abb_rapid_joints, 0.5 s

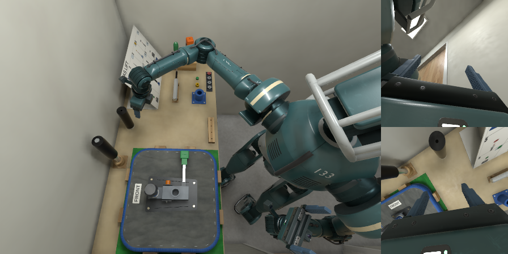R joints 85 91 -79 97 82 -91 58, 391 -554 256, 12 -14 -98, -79 -61 -1, 80. L joints -10 18 -33 130 13 76 -149, 226 156 421, -6 11 99, 95 31 2, 110. Torso joints 411. Base. Camera 495 -66 964, -29 -35 -89, -81 59 3
T_ROB_R: MoveAbsJ [85.4,90.5,-78.6,96.9,82.3,-90.5,58.1], vmax, fine, tool0;
T_ROB_R: g_MoveTo 79.9;
T_ROB_L: MoveAbsJ [-10.0,18.1,-33.0,129.6,12.6,75.7,-148.7], vmax, fine, tool0;
T_ROB_L: g_MoveTo 110.0;
Set_torso [411.5];
Set_base [0.0,0.0,0.0];

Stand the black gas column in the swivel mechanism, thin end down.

T_ROB_R: MoveAbsJ [88.3,67.8,-81.3,77.9,81.0,-87.4,41.3], vmax, fine, tool0;
T_ROB_L: MoveAbsJ [-10.0,18.1,-32.9,129.5,12.6,75.7,-148.6], vmax, fine, tool0;
Set_base [-0.2,0.0,0.0];
